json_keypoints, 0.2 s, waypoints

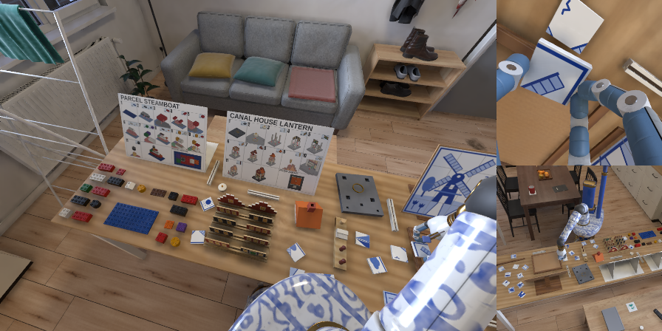R 556 -78 77, -2 -1 -100, 82 58 -2, 33, tips 0 -59 149, 6 4 146, -6 4 146. Base. Head 45 54. Camera -8 203 788, 42 42 -81, 71 -71 0
{"arm": {"points": [559.0, -76.8, 197.4, 534.8, -93.5, 78.1, 578.0, -63.1, 76.8], "thumb": [0.0, -58.7, 148.9], "index": [6.1, 3.6, 146.2], "middle": [-6.4, 3.6, 146.4]}, "base": [0.0, 0.0, 0.000], "head": [0.785, 0.936]}

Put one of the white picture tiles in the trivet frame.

{"arm": {"points": [594.6, -108.1, 186.2, 577.1, -119.3, 66.4, 609.8, -99.5, 65.9], "thumb": [0.0, -54.5, 149.1], "index": [1.4, 1.1, 143.9], "middle": [-2.5, 1.4, 144.4]}, "base": [0.0, -0.1, 0.000]}
